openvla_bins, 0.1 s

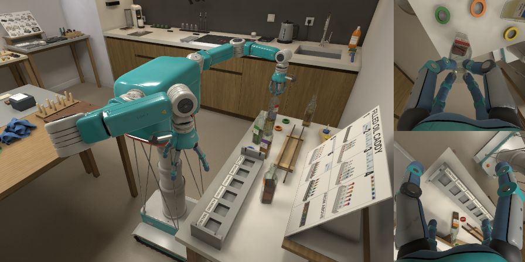R -36 95 724, 1 82 57, 42 -52 74, 126, tips 0 -73 123, 72 0 123, 0 72 123, -72 0 123. L 469 -227 1367, 2 82 57, -11 57 -82, 19, tips 0 16 123, 15 0 123, 0 -17 124, -17 0 123. Base. Camera 1627, -2 -82 -57

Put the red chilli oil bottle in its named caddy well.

128 128 128 128 128 128 255 128 128 128 128 128 128 128 128 128 128 128 128 128 127 127 128 128 128 7 128 128 128 128 128 128 128 128 128 128 128 128 128 128 128
